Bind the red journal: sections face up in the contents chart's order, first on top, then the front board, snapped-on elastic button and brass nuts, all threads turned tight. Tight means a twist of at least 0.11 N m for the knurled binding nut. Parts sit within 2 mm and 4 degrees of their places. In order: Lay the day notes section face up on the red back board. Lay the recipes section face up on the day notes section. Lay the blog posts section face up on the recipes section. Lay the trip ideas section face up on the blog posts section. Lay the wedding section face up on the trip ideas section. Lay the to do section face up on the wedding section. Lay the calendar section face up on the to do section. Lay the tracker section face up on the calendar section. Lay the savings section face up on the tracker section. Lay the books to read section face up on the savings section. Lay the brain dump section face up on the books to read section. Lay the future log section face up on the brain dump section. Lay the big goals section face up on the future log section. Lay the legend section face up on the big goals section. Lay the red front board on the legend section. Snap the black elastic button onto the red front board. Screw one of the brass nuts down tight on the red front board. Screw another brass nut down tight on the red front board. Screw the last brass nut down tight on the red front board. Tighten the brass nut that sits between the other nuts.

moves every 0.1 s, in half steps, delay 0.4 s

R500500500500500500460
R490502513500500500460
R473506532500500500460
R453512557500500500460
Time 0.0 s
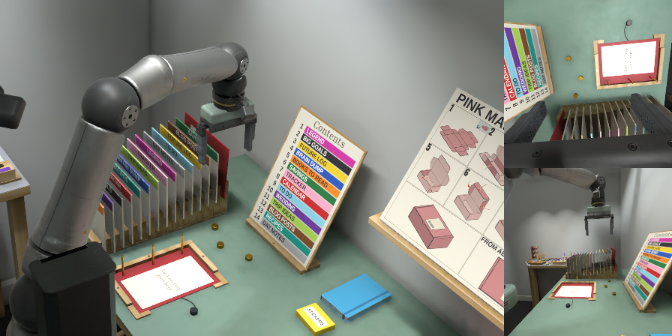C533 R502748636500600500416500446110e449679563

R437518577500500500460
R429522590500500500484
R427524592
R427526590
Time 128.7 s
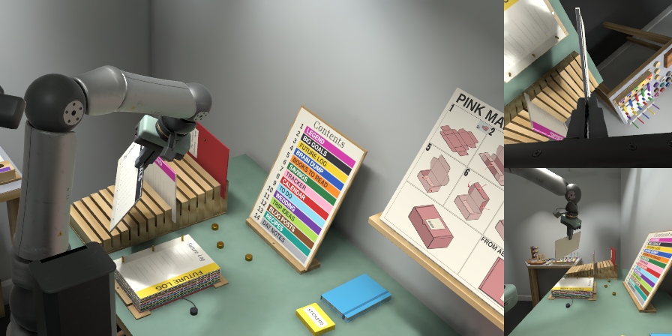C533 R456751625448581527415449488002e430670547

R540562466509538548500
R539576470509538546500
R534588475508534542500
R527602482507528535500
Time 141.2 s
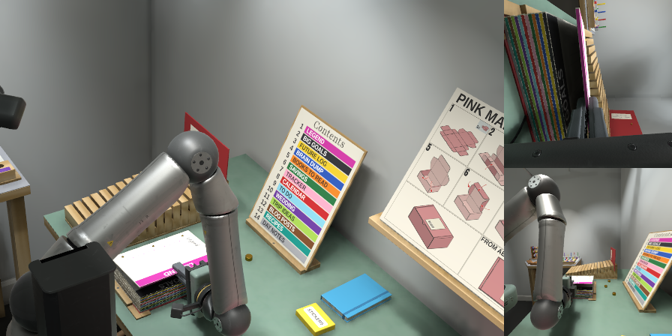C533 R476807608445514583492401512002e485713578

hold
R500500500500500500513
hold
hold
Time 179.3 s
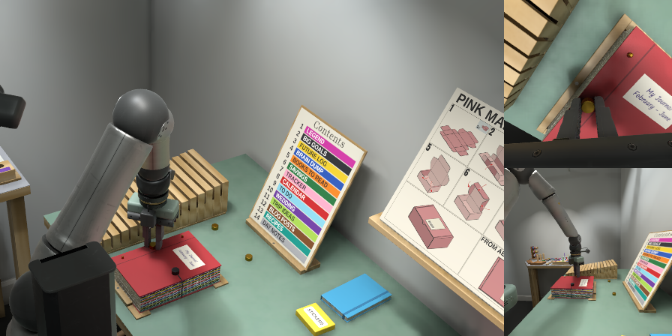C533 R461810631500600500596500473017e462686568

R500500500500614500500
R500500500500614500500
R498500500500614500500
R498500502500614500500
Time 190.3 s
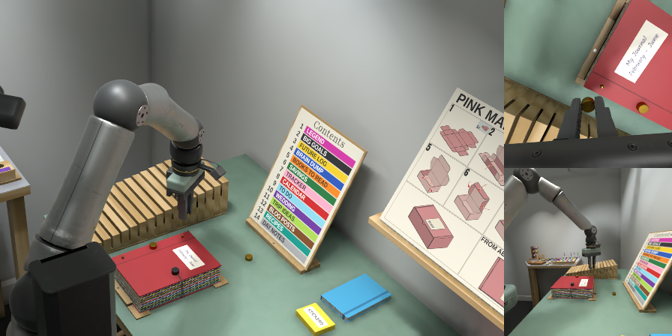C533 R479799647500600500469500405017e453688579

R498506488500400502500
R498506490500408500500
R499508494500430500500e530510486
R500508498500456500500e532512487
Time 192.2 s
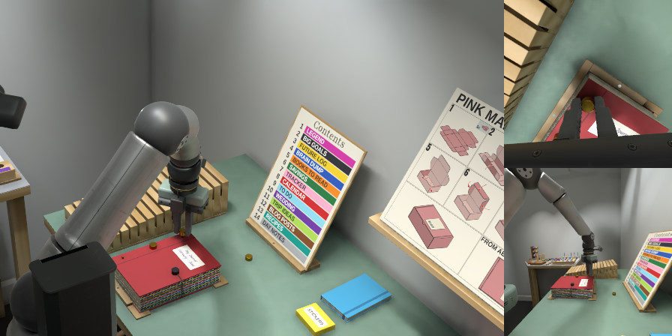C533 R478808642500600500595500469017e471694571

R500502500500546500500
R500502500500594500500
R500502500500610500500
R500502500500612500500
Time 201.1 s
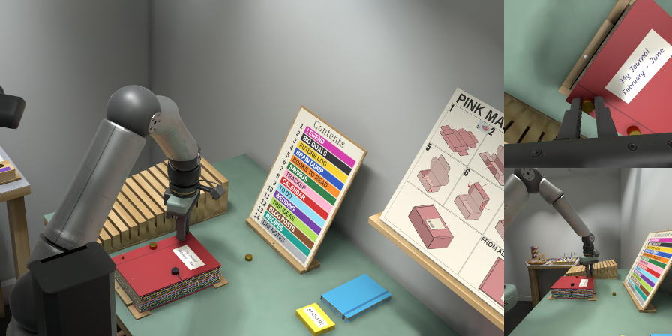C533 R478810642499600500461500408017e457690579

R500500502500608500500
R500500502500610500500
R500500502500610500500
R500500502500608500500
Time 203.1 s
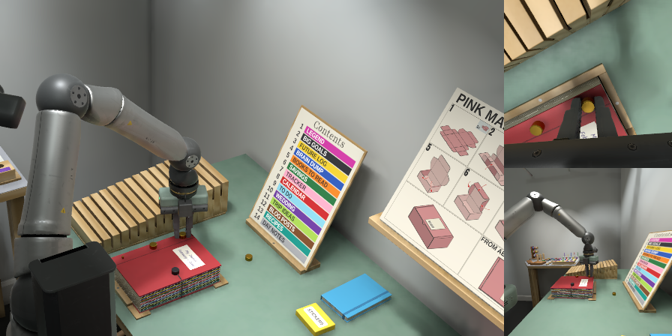C533 R478810642500600500600500508017e420697599

hold
R500500500500502500500
hold
R500500500500500500510
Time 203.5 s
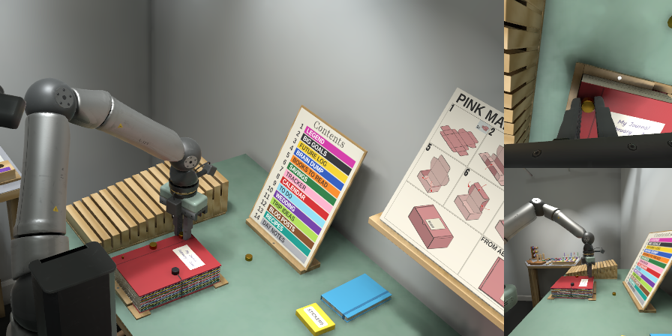C533 R478810642500600500574500433017e413702603

R500500500500496500509
R500500500500486500500
R500500500500448500500
R500502500500408500500
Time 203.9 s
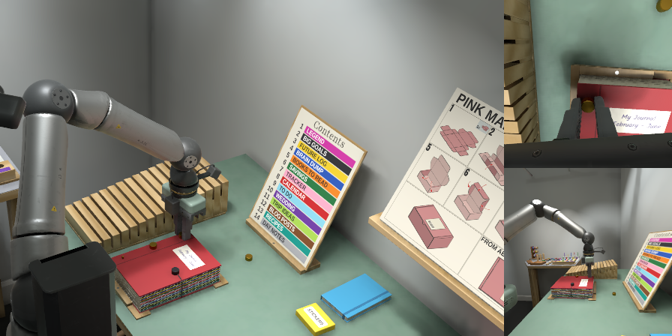C533 R478810642500600500567500426025e413702604

R500500498500392500500
R500500500500392500500
R500500500500390500500
R500500500500390500500
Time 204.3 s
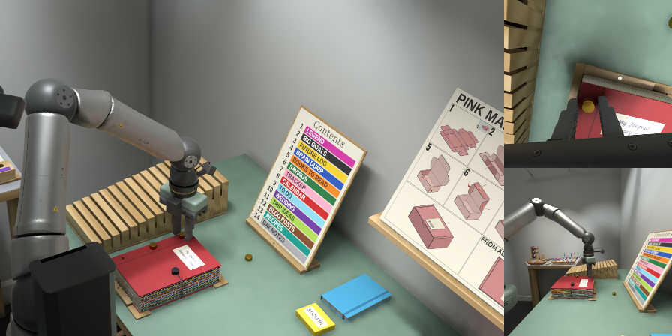C533 R478810642500600500586500448026e414701603

R500498500502390500500
R500500500500390500500
R500500500500390500500
R500500500500392502500
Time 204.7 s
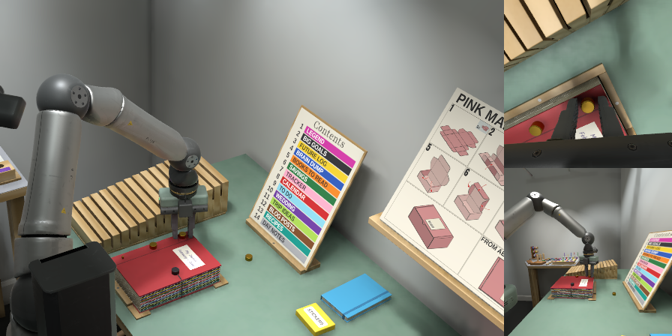C533 R478810642500600500592500539026e423695597

R500500498500392500500
R500500500500390500500
R500500500500390500500
R502500500500390500500
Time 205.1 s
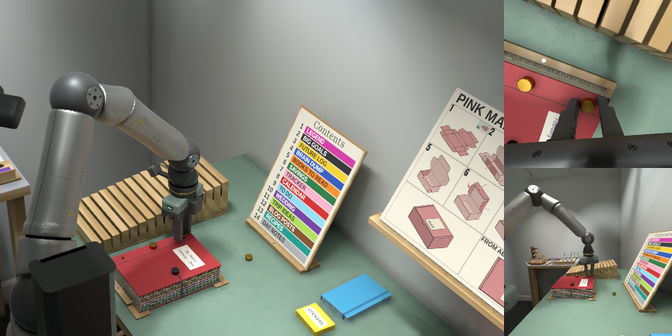C533 R478810642500600500541500591026e429692594

R498500500500392500500
R498500500500392500500
R500500500500390500500
R502500500500390500500
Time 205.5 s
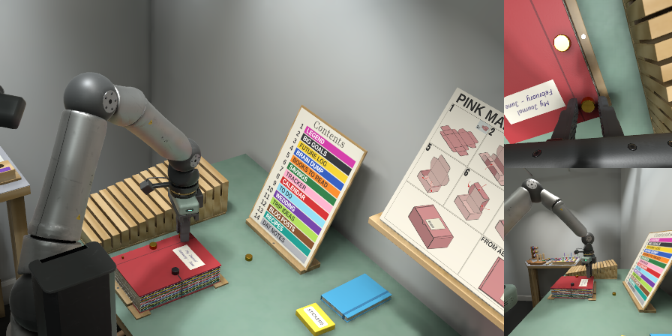C533 R478810642500600500459500591026e436690590

R500500500500392500500
R500500500500390500500e537500481
R500500500500390500500
R500500500500392500500
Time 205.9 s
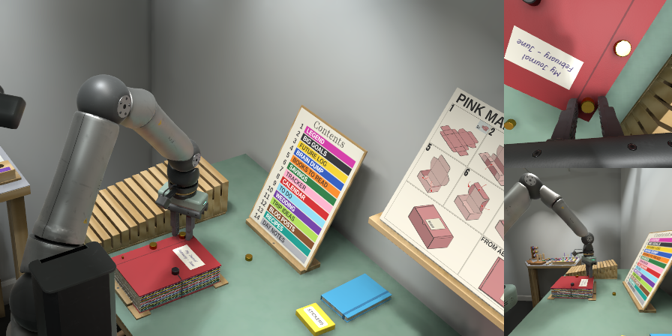C533 R478810642500600500405500530026e443689586

R498500500500392500500
R500500500500390500500
R500500500500390500500
R500500500500392500500
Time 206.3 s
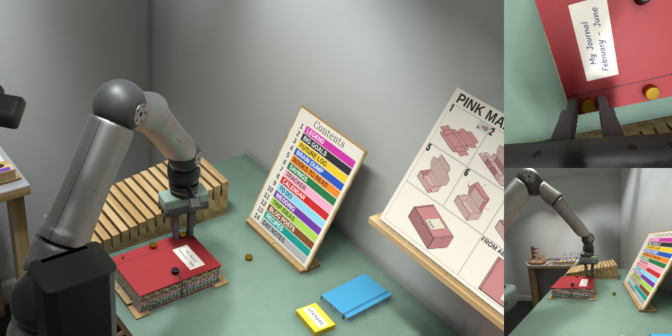C533 R478810642500600500414500448026e451689582

R500500500500390500500
R500500500500390500500
R500500500500390500500
R500500500500392500500
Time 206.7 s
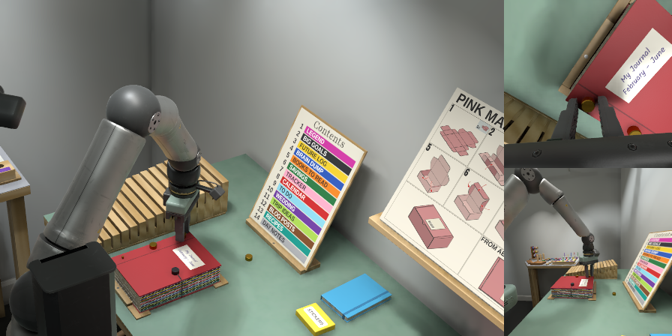C533 R478810642500600500482500402026e458690579

R500500500500392500500
R500502500500398500500
R500500500500438500500
R500500500500480500500
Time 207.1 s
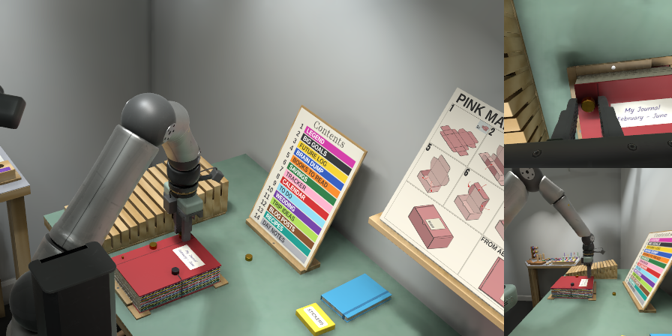C533 R478810642500600500562500421026e465692575

hold
hold
R500500500500504500484
R500500500500514500500
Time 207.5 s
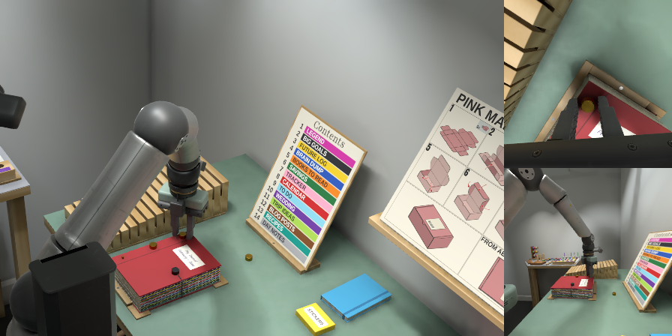C533 R478810642500600500595500469026e471694572

R500500500500552500500
R500500500500592500500e478490509
R500500500502608500500
R500500500500610500500
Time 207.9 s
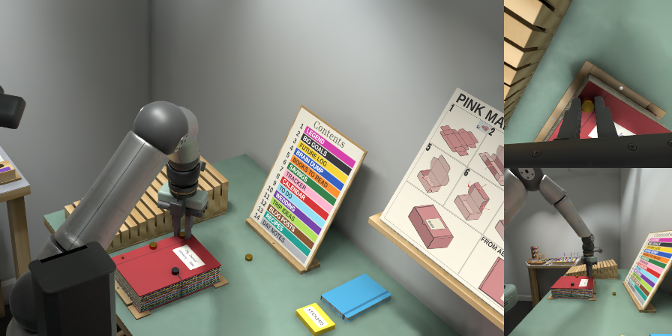C533 R478810642500600500594500467017e471694572

R500500500500610500500
R500500500500610500500
R500500500500608500500
R500500500500608500500
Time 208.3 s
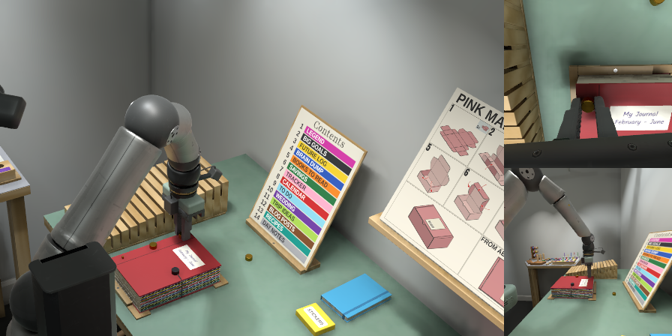C533 R478810642500600500553500415017e466692574

R500500500500610500500
R500500500500610500500
R500500500498610500500
R500500500498608500500
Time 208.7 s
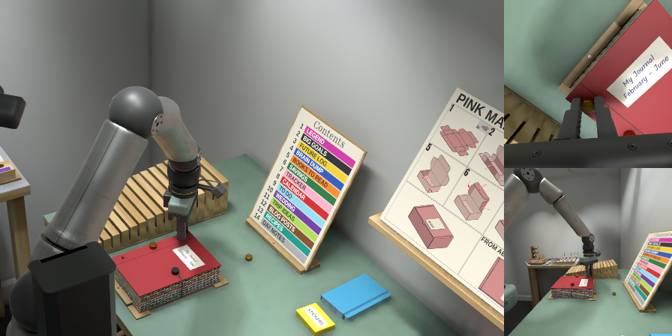C533 R478810642500600500472500404017e459690578

R500500500500610500500
R500500500500610500500
R500500500500610500500
R500500500500610500500
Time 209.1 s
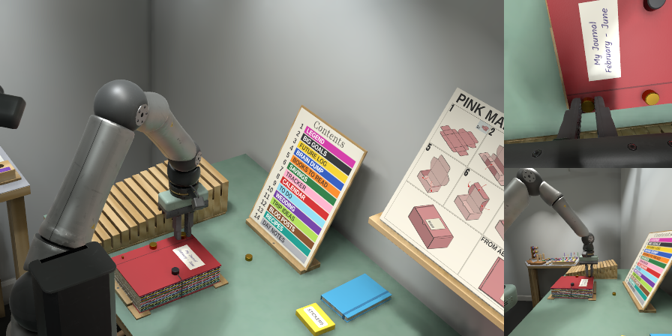C533 R478810642500600500409500458017e451689582

R500500500500610500500
R500500500500610500500
R500500500500608500500
R500500500500608500500
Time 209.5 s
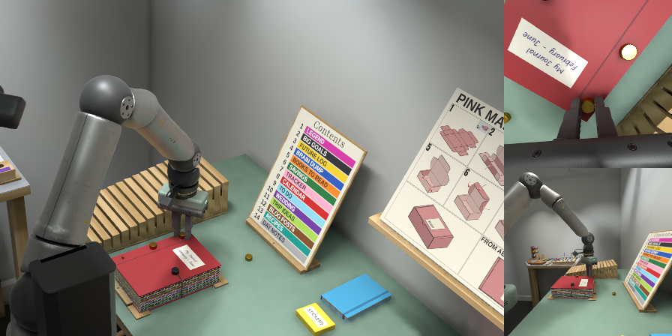C533 R478810642500600500409500540017e444689586

R500500500500610500500
R500500500500610500500
R500500500500610500500e473510516
R500500500498610500500
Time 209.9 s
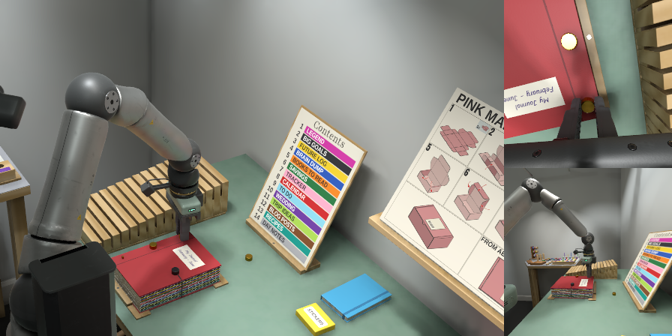C533 R478810642500600500469500595017e437690589

R500500500500610500500
R500500500500608500500
R500500500500610500500
R500500500500610500500
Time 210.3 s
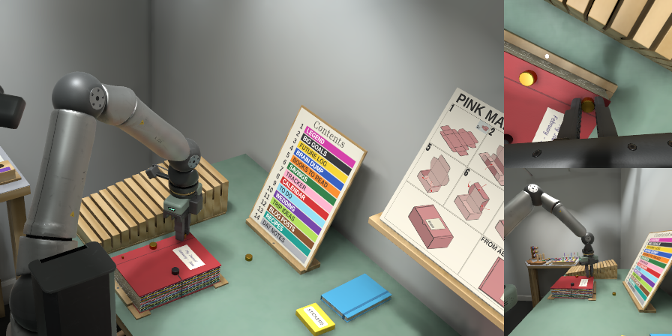C533 R478810642500600500551500586017e430692593

R500500500498610500500
R500500500498610500500
R500500500500610500500
R500500498500604498500
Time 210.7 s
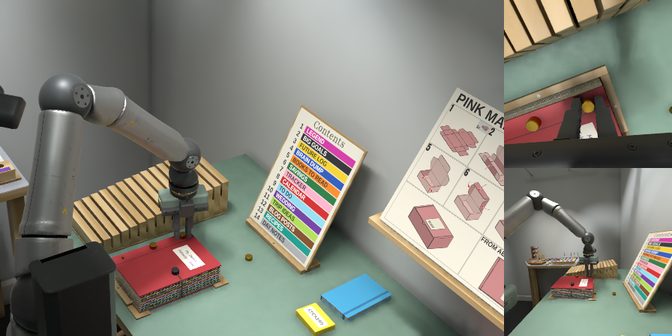C533 R478810642500600500598500519017e423695598

R500500500500564498500
R500500500500522500500
hold
hold
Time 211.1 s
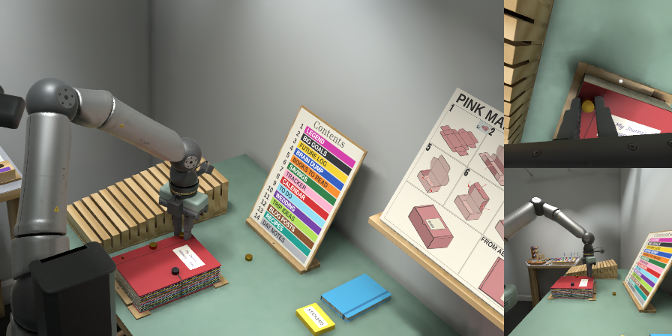C533 R478810642500600500580500440017e415701602

R500500500500500500513
hold
hold
hold
hold
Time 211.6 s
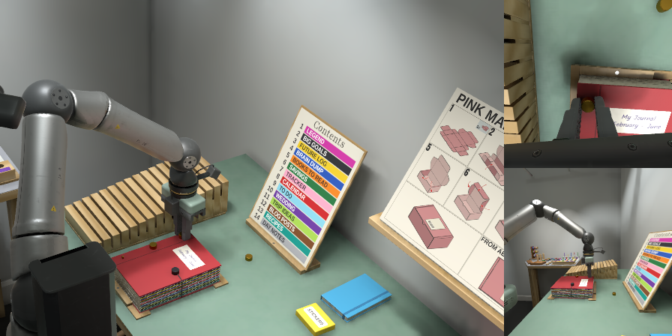C533 R478810642500600500568500426017e412703604

hold
R504484499500480500500
R508470499500454500500
R518468499500428500500
R526474500500408500500
R535480499500402500500
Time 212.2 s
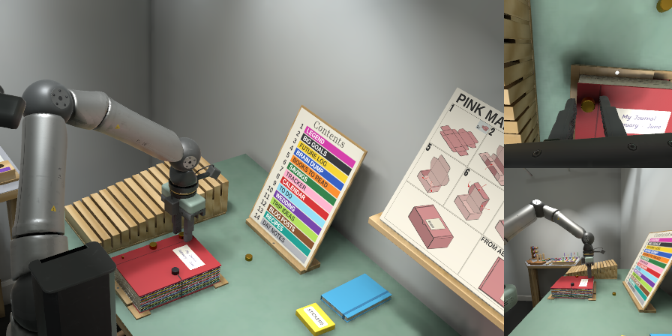C533 R478810642500600500568500426030e412703604

R537486498500400500500
R540492500500398500500
R543494498500398500500
R547494499500398500500
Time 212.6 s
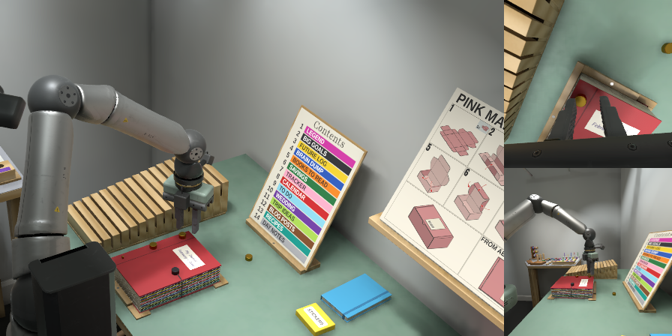C533 R482804642500600500595500469030e418697599

R547496497500398500500
R547498499500400500500
R547498499500400500500
R549500497500398500500
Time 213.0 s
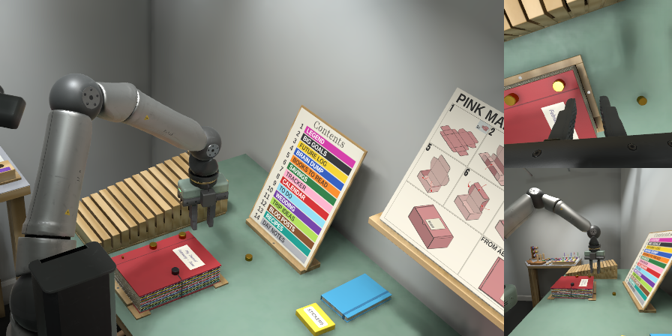C533 R491802641500600500589500545030e430694596

R549502497500398500500
R547502499500400500500
R545502499500400500500
R545504499500398500500
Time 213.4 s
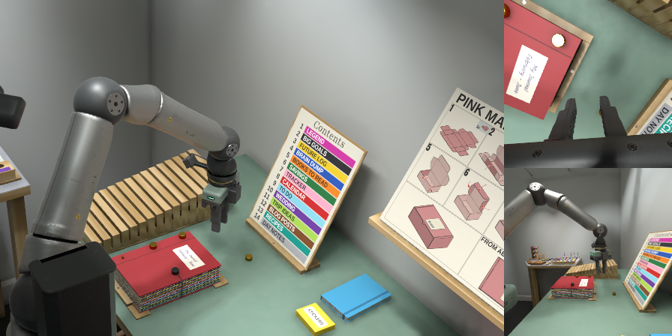C533 R501801641500600500531500595030e441694593

R541506498500402500500
R531506499500422500500
R518506499500446500500
R508504499500470500500
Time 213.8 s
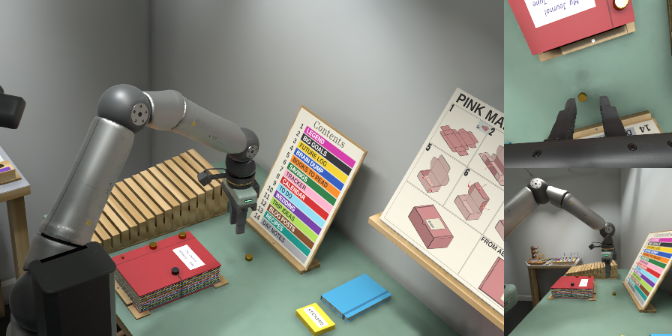C533 R512801641500600500455500590030e453696590

hold
hold
hold
R500528500
